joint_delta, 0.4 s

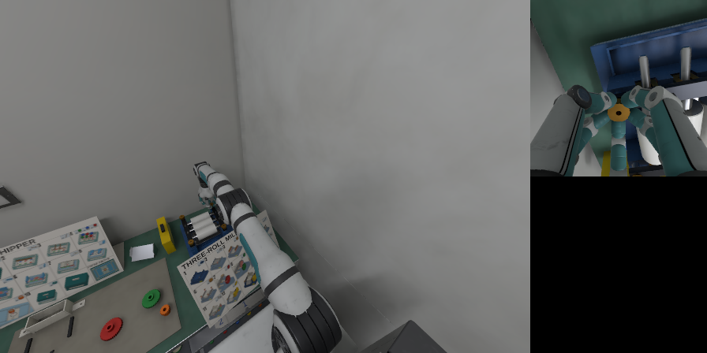R joints 0 73 34 0 73 -114, 809 -3 143, 0 0 -100, -40 91 0, 19, tips 0 -18 146, 18 -6 146, 11 14 146, -10 13 145, -17 -5 146. Torso joints 745. Base. Camera 18 139 905, 67 -44 -60, -55 -83 0

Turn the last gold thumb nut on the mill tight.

R500501497500502984485t500511494i483505491m489487491r509487492l517504491 B500500500
